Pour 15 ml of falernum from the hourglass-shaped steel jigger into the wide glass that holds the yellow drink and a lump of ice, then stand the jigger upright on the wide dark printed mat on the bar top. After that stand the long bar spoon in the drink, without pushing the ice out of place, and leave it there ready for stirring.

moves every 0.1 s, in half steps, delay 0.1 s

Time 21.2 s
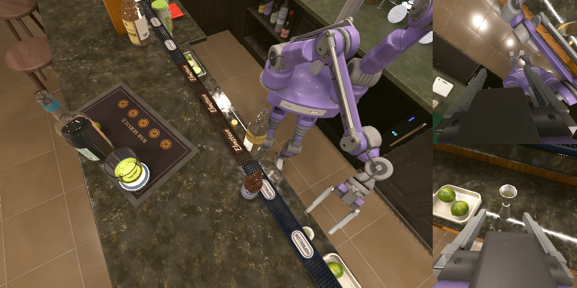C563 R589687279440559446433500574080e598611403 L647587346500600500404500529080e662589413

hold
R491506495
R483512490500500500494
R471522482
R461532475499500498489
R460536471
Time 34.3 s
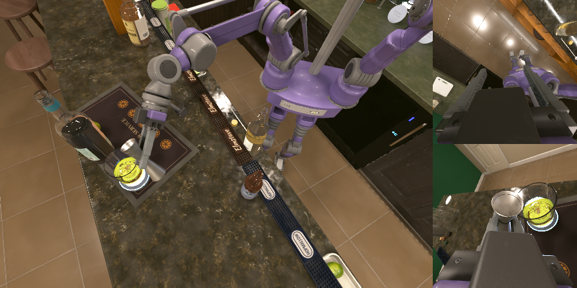C563 R453629308470556423441553561023e549601427 L647587346500600500404500529080e662589413

R497522551523502529500
R493528555523502529500
R491534558522502528500
R490536558522502528500
R489534557522500528500
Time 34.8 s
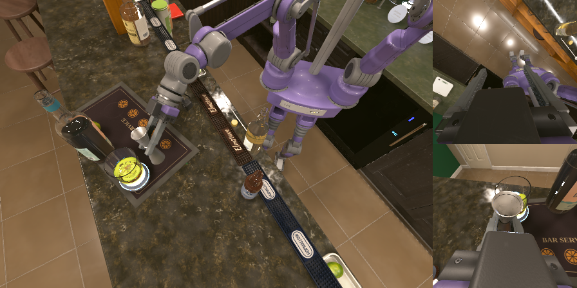C563 R452636322452560436431521570023e558594435 L647587346500600500404500529080e662589413

R493536546520500522500
R495538535513502516500
R497538519508502508500
R499536507503500503500
R498530501
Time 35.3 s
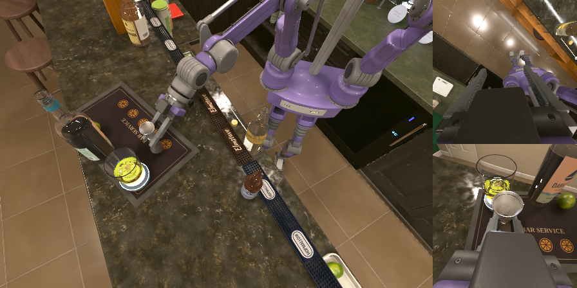C563 R450646332443559443430501571023e561592437 L647587346500600500404500529080e662589413

R500522500
R502512499
R502506499
hold
R500504500
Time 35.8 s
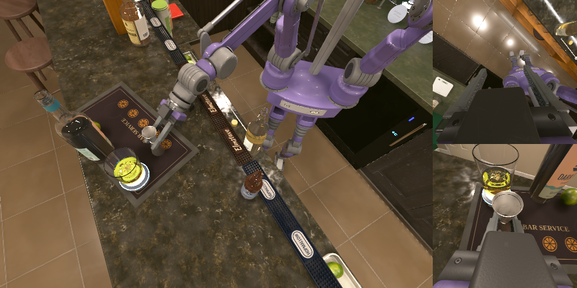C563 R450650332442559443430500571023e560593437 L647587346500600500404500529080e662589413

hold
hold
R500500500
hold
R500500500500500500500
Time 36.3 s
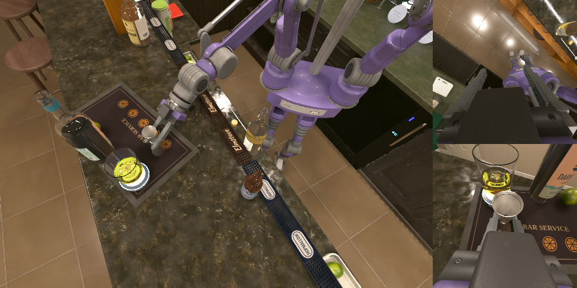C563 R450650332442559443430500571023e560593437 L647587346500600500404500529080e662589413

hold
R500500500500500500533
hold
hold
hold
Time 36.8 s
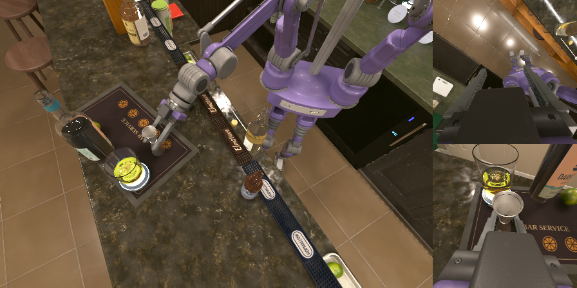C563 R450650332442559443430500571037e560593437 L647587346500600500404500529080e662589413

hold
hold
hold
hold
R506496504
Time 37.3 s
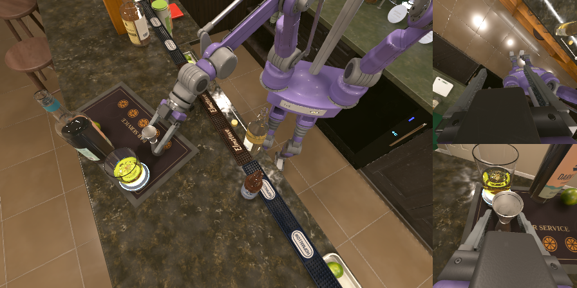C563 R450650332442559443430500571056e560593437 L647587346500600500404500529080e662589413

R514488512
R524474522
R533462534
R544460544501504497500
R554466551502508495497
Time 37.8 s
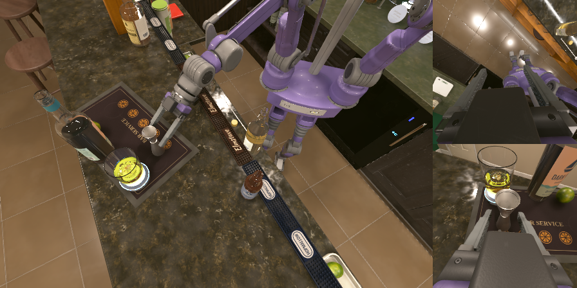C563 R455645337442559443430500571056e566590442 L647587346500600500404500529080e662589413

R561482559501514491500
R567502563501520487500
R573518567502526484496
R575528571503528481493
R577532572503530481500
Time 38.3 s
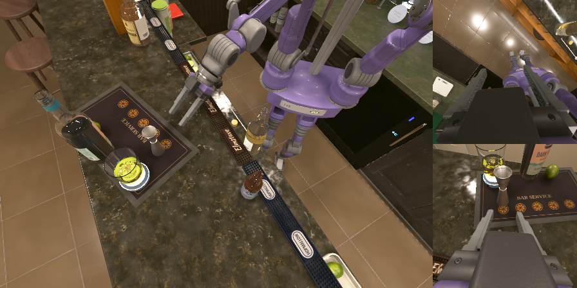C563 R472642353440565453442506581049e581586456 L647587346500600500404500529080e662589413

R578532574503530481496
R577532572503530481500
R573532567502532480500
R564528560500532480500
R554526551500530480500
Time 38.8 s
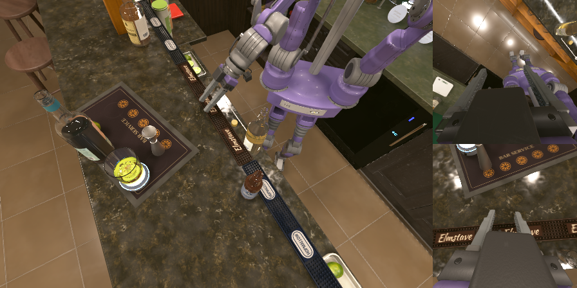C563 R495652375442577473473512595042e595587474 L647587346500600500404500529080e662589413

R540524540498532479500
R533522532496532480500
R527522528497532482500
R526520526497534482500
R526520526496534480500
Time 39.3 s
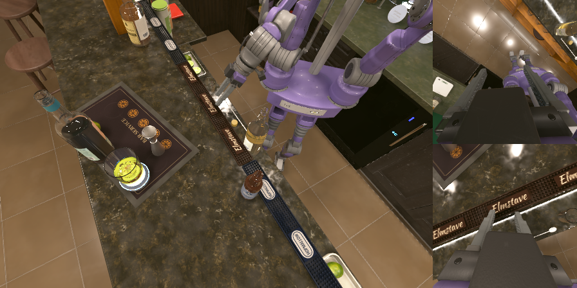C563 R504657385450586486502517599042e596588476 L647587346500600500404500529080e662589413

R527520528496532480500
R527518528497532482500
R528518525495532483500
R528520525494534481500
R528520525496534480500
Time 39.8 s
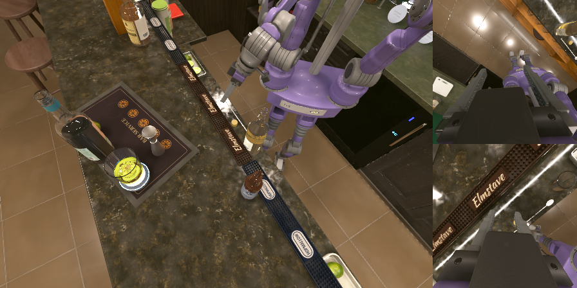C563 R511662392463593496535518592042e596588476 L647587346500600500404500529080e662589413

R527518523497532482500
R527518523495532483500
R528520525494532481500
R528518525496532480500
R528518525497534482500
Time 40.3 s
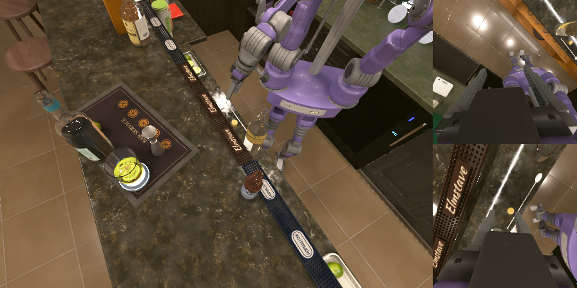C563 R520668400482598501567512573042e599588476 L647587346500600500404500529080e662589413

R527520523495534483497
R526524522495530483500
R524530520496526484500
R517548515497520488500
R513566510499514492500
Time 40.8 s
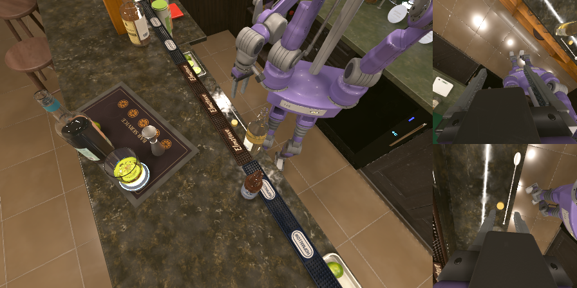C563 R527676406498600500586502551039e601588475 L647587346500600500404500529080e662589413

R506576504500508496500
R501574502499502498497
R500556500500500500500
R500536500
R500516500
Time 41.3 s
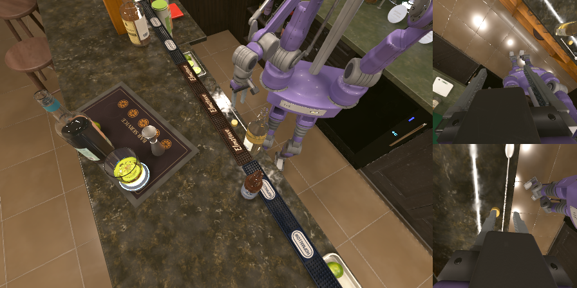C563 R528693407500600500589500546036e594586469 L647587346500600500404500529080e662589413

R500504500
hold
hold
R500508500500500500497
R501520502500500500492
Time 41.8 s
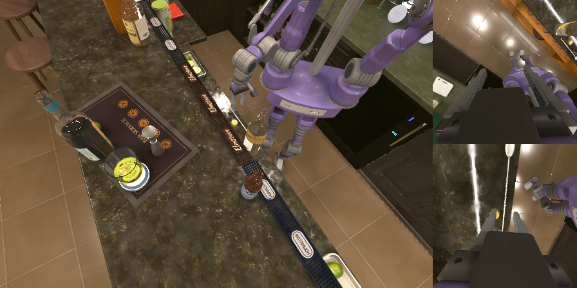C563 R528695407500600500589500546036e594586468 L647587346500600500404500529080e662589413

R499534503
R499546503500498500497
R499552503
R499552503
R498546501
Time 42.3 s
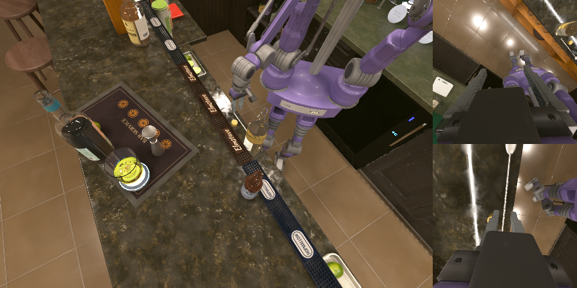C563 R528706407500600500588500547025e586585461 L647587346500600500404500529080e662589413

R500538500
R500528500
R500518500
R500512500
R500508500
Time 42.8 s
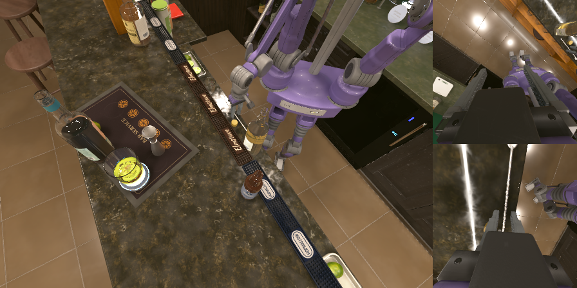C563 R528714407500600500588500547025e580586455 L647587346500600500404500529080e662589413

hold
R500500500500500500475
hold
hold
hold
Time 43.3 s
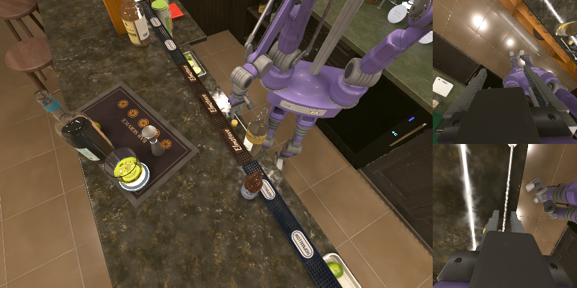C563 R528715407500600500588500547021e579586454 L647587346500600500404500529080e662589413

hold
hold
hold
hold
R500492500
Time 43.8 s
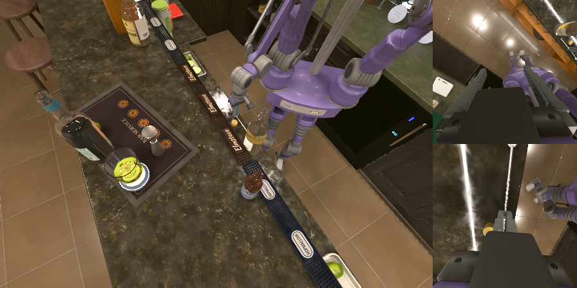C563 R528715407500600500588500547005e579586454 L647587346500600500404500529080e662589413

R500482500
R500466500498500501500
R502448499496502500500
R502428499491504499500
R499414498487506501500
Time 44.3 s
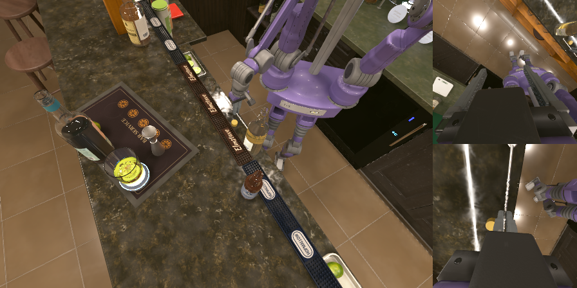C563 R528706407501600497589501546005e590586464 L647587346500600500404500529080e662589413

R498404494483508501500
R496398491481508501500
R488398481477510503500
R479402470476512506500
R466408455475512508500
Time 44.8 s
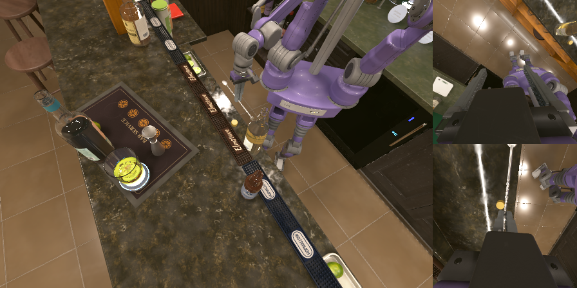C563 R527681405499598482592508539005e606590476 L647587346500600500404500529080e662589413

R458412446474512511500
R454412441473514513500
R451412440473514513500
R451412440475514513500
R452412442475514513500
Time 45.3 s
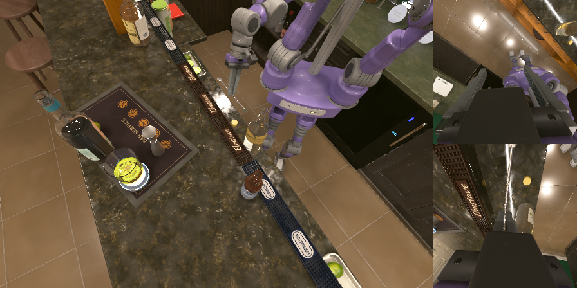C563 R514654389485590459594526522005e607590476 L647587346500600500404500529080e662589413

R452414442474514515500
R452414442474514515500
R454412441473514513500
R452412442473514513500
R449416441472512512500
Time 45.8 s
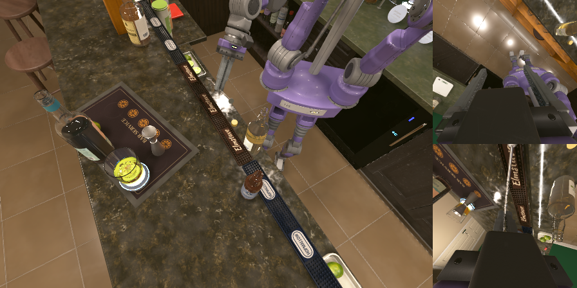C563 R501630373468575442592540501005e602588473 L647587346500600500404500529080e662589413

R445422441473510507500
R437432437470510501500
R431442433467508499500
R428450430465506495500
R423454430465504493500
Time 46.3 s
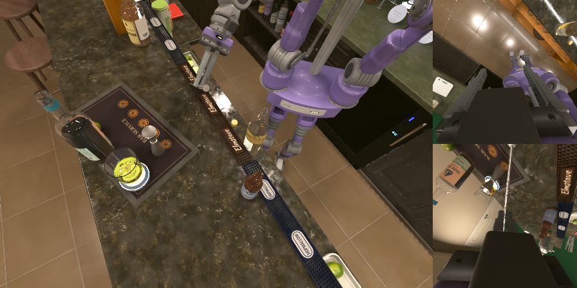C563 R487612357461558429590541483005e593586465 L647587346500600500404500529080e662589413

R421456431465504493500
R421456431465504493500
R423456430464504491500
R422454433464504491500
R422454433465504493500
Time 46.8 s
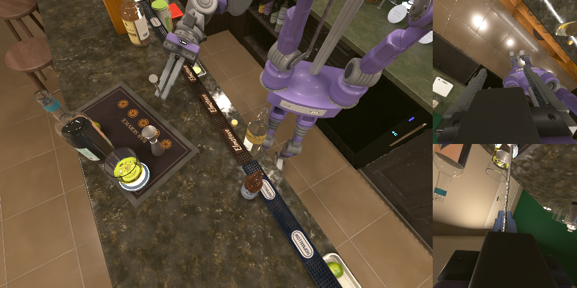C563 R465600338461535415592525469005e574587451 L647587346500600500404500529080e662589413

R424454432465504493500
R424456432465504493500
R427460433466504492500
R436472434474502494500
R447486435481502497500
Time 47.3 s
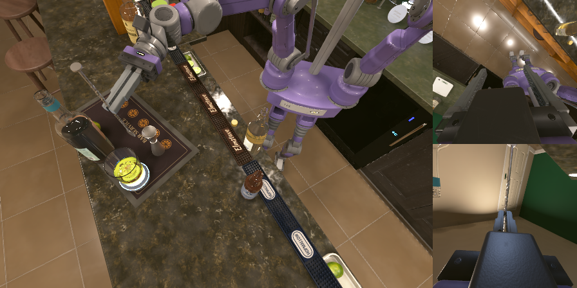C563 R443587317460508409592504460005e548599433 L647587346500600500404500529080e662589413

R461498443488502498500
R473506451
R485508465498500501500
R492506480
R497502493
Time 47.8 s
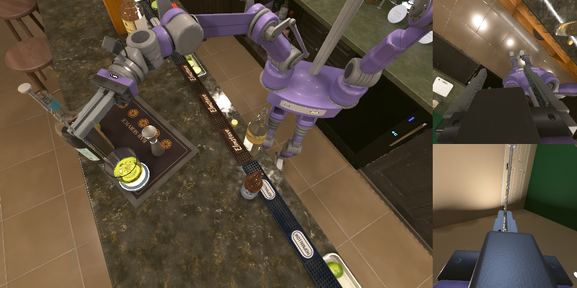C563 R434587304459502409591500459005e537611423 L647587346500600500404500529080e662589413

hold
R502500499
hold
R500502500
R499510498
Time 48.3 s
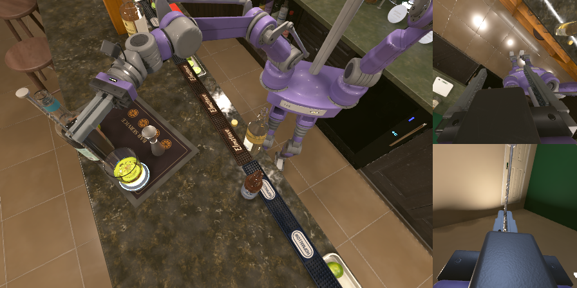C563 R434587303459502409591500459005e537611423 L647587346500600500404500529080e662589413

R499520498
R498536496502500499500
R498550494
R497558493504500498500
R497560493
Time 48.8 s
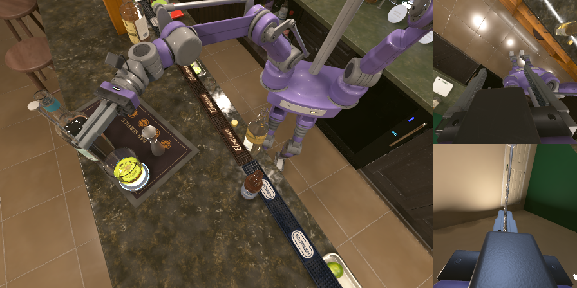C563 R434597302459503409591500459005e539609424 L647587346500600500404500529080e662589413

R499556492503500497500
R500550494505500496500
R498544494506500498500
R496540495506500498500
R498536496
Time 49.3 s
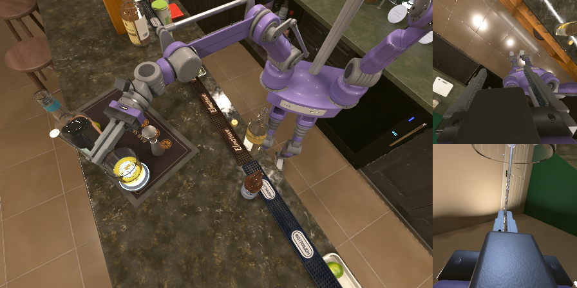C563 R433610300459507409591500459005e539609423 L647587346500600500404500529080e662589413

R499530498502500499500
R499524498502500499500
R499518498
R499514498
R499510498
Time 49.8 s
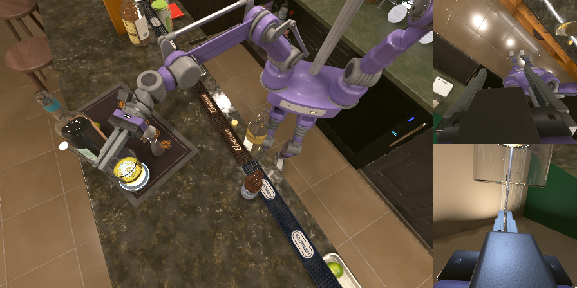C563 R433617300460509409591499459005e539610423 L647587346500600500404500529080e662589413

R499506498
hold
R500502500
hold
hold
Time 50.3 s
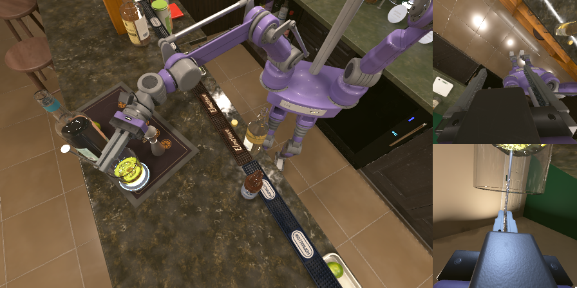C563 R433619300460509409591500459005e539610422 L647587346500600500404500529080e662589413

hold
hold
hold
hold
hold
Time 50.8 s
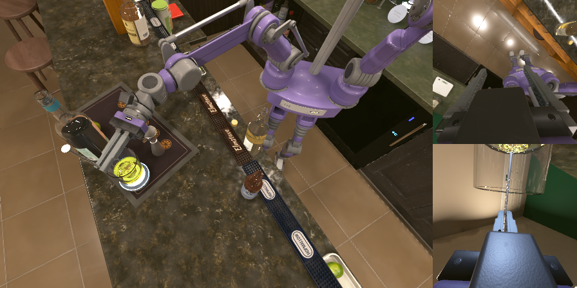C563 R433619300460509409591500459005e539610422 L647587346500600500404500529080e662589413

R500500500500500500535
hold
R497502499
hold
hold
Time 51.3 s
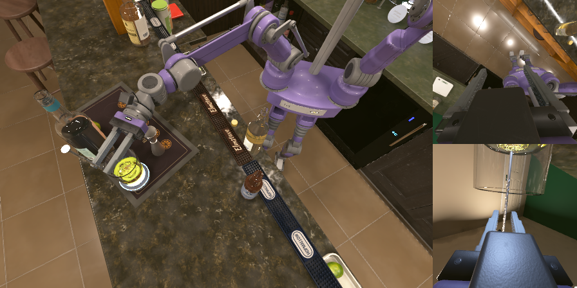C563 R433619299460509409591500459033e538610422 L647587346500600500404500529080e662589413

hold
R501500502500500500505
R504498509
R508494518500500500512
R516488532
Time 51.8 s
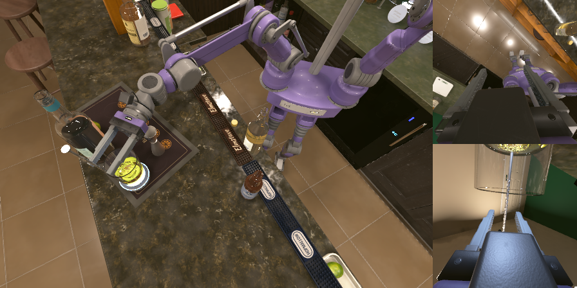C563 R433619300460509409591500459045e539609423 L647587346500600500404500529080e662589413

R524482548500500500511
R528474562
R531468569502500499509
R532466571
R532466567500500500504
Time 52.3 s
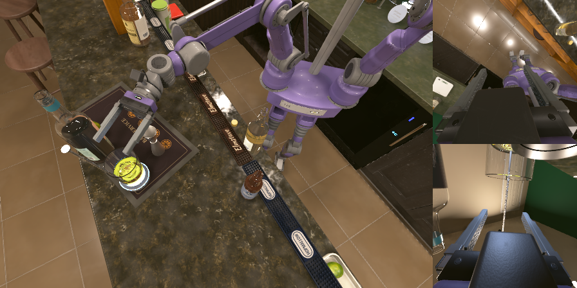C563 R440612316459510409591500459076e551596435 L647587346500600500404500529080e662589413

R524472553
R516480534
R508490518
hold
hold
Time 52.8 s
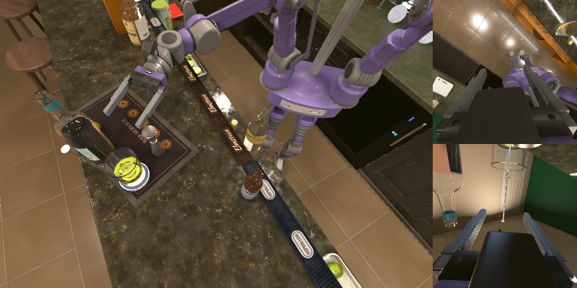C563 R445606327459509409591500459080e557592441 L647587346500600500404500529080e662589413

hold
hold
hold
hold
hold
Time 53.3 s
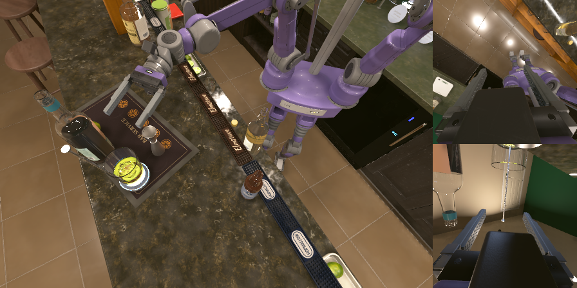C563 R445606327459509409591500459080e557592441 L647587346500600500404500529080e662589413

hold
hold
hold
hold
hold
